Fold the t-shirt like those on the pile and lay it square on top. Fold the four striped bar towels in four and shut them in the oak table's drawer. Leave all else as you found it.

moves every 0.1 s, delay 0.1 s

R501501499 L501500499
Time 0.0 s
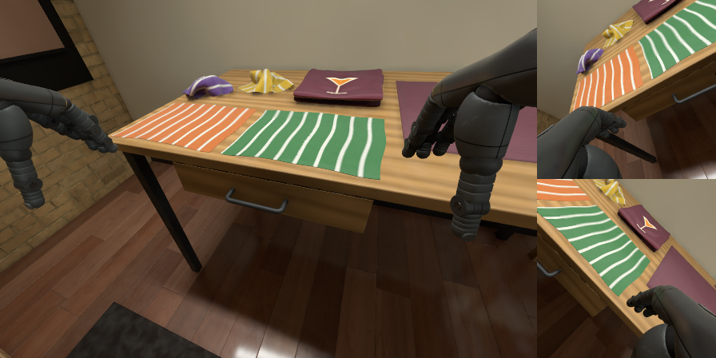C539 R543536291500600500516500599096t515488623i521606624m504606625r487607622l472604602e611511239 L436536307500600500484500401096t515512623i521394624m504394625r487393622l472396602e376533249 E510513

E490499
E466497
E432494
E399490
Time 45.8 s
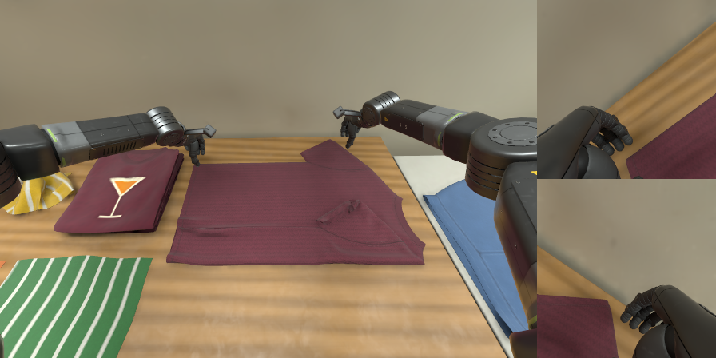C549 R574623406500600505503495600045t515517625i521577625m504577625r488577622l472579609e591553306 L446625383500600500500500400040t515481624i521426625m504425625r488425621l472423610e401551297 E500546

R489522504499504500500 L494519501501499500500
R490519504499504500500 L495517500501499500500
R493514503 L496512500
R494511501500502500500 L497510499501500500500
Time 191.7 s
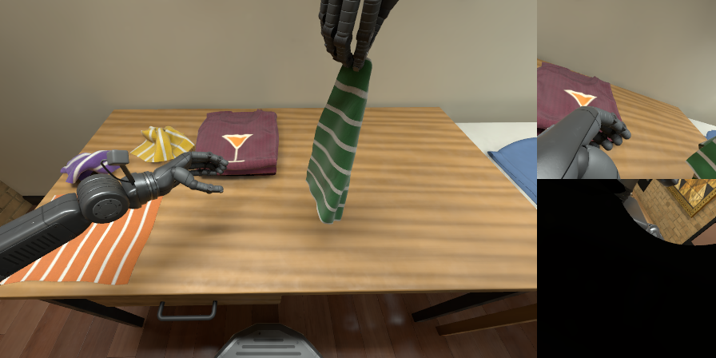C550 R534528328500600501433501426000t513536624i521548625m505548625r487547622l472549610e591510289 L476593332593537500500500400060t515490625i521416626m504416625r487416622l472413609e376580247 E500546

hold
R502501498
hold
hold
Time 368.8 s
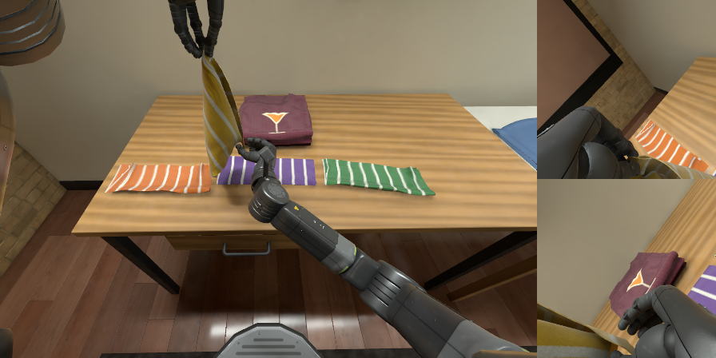C549 R488599370429510570571512570024t515526624i521563626m504566625r488567622l472568609e565618277 L472535368486599504594515469000t516463626i521448626m501450627r488453622l472451609e455501295 E500546

Rt500504500i500494500m500495500r500495500l500495500
Rt500505500i500494500m500495500r500495500l501495500
Rt500505500i500493500m500495500r500495500l501495500
Rt500505500i500493500m500495500r500495500l500495500
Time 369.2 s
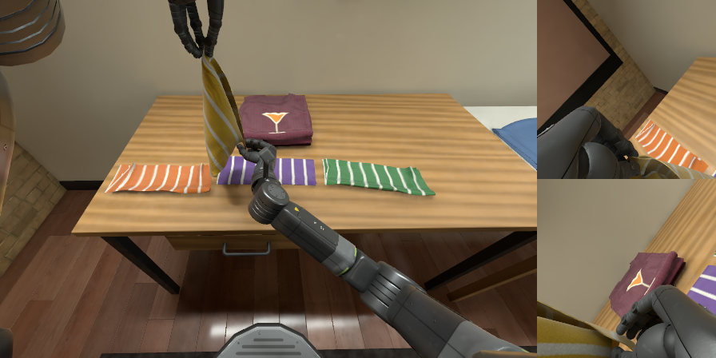C549 R488599369429510570571512570012t515531624i521556626m504559625r488560622l473562609e565618277 L472535368486599504594515469000t516463626i521448626m501450627r488453622l472451609e455501295 E500546

Rt500505500i500493499m500495500r500495500l500495500
Rt500505500i500493498m500495500r500495500l500495500
Rt499505500m500495500r500495500l500495500
Rt499505500i500497499m500495500r500495500l500495500
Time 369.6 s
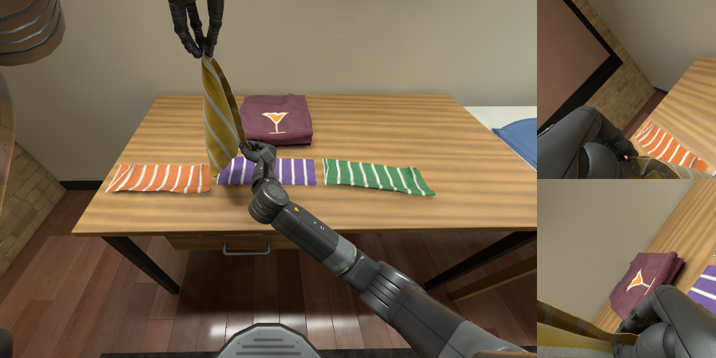C549 R488599369429510570571512570001t515535625i521549625m504553625r488554622l472556609e565618277 L472535368486599504594515469000t516463626i521448626m501450627r488453622l472451609e455501295 E500546

Rt500507500m500495500r500495500l500495500
Rt500508499m500495500r500495500l500495500
Rt501509499r500496500
Rt501510497m500498499
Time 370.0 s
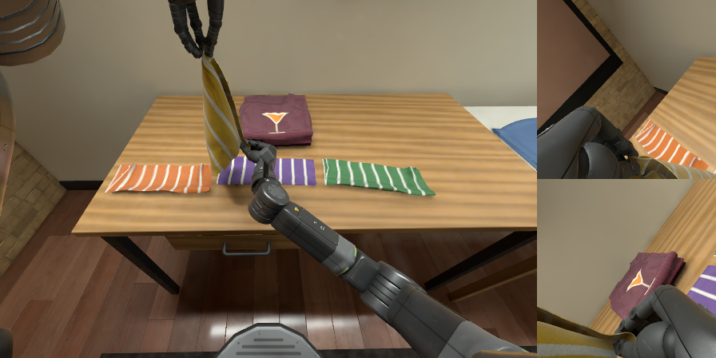C549 R488599369429510570571512570000t515538626i521550626m504549626r488548622l472550609e565618277 L472535368486599504594515469000t516463626i521448626m501450627r488453622l472451609e455501295 E500546

Rt502521492i499490496m501495496
Rt503530487i498484494m501491495
Rt504533485i497483493m501490495
Ri498483492
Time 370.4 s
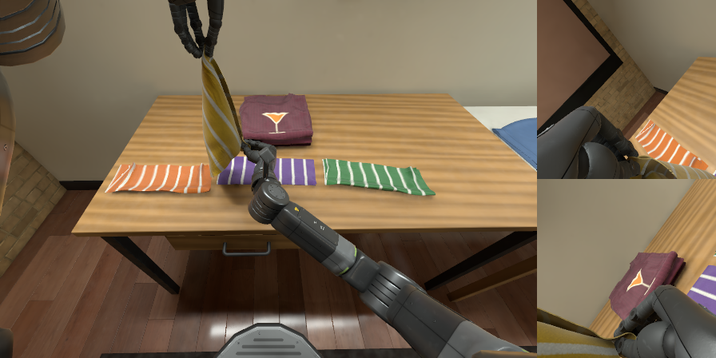C549 R488599369429510570571512570000t514540625i521550625m504549626r488547622l472549609e565618277 L472535368486599504594515469000t516463626i521448626m501450627r488453622l472451609e455501295 E500546

Rt504532485
hold
Ri498482492
hold
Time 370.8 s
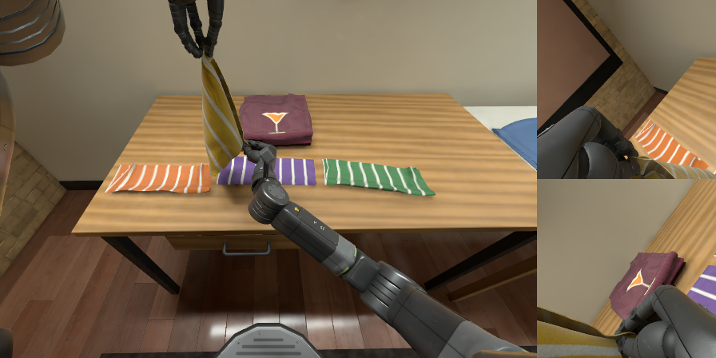C549 R488599369429510570571512570000t514542625i521551626m504549626r488547622l472549609e565618277 L472535368486599504594515469000t516463626i521448626m501450627r488453622l472451609e455501295 E500546

hold
hold
hold
hold
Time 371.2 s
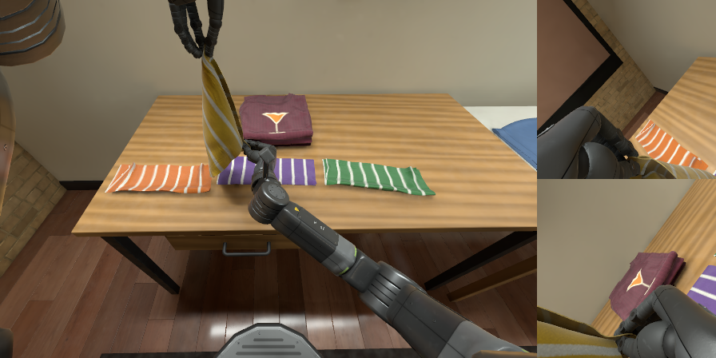C549 R488599369429510570571512570000t514541625i521550626m504549626r488547622l472549609e565618277 L472535368486599504594515469000t516463626i521448626m501450627r488453622l472451609e455501295 E500546

hold
hold
hold
hold
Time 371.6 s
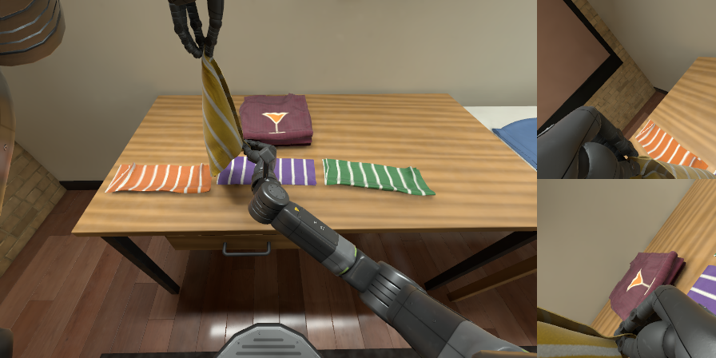C549 R488599369429510570571512570000t514541625i521550626m504549626r488547622l472549609e565618277 L472535368486599504594515469000t516463626i521448626m501450627r488453622l472451609e455501295 E500546

hold
hold
hold
hold
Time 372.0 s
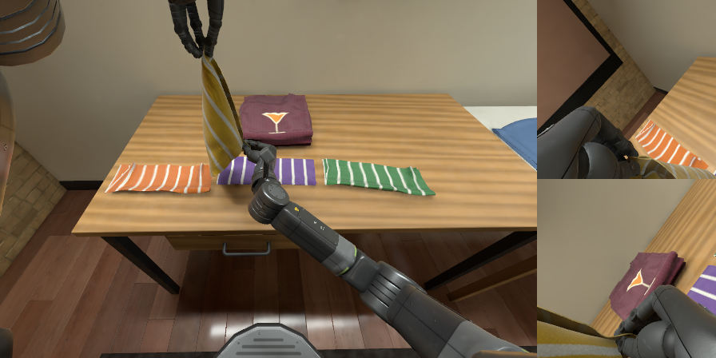C549 R488599369429510570571512570000t514541625i521550626m504549626r488547622l472549609e565618277 L472535368486599504594515469000t516463626i521448626m501450627r488453622l472451609e455501295 E500546

hold
R501500499500499499500 L499500498500504500500
R502500499499498498500 L499500498500508499500
R504499498498497497500 L499500498500512499500
R504499498498497496500e512493508 L500500497500516499500
